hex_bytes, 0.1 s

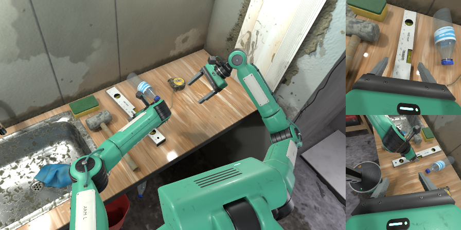R 177 794 757, -65 74 -20, -45 -16 88, 85. L -56 981 765, -44 77 47, 74 1 67, 85. Camera 1925, 8 78 62, 99 -10 0

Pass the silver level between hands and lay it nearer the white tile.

8008008008008008003AA7D080083A8008008003A3
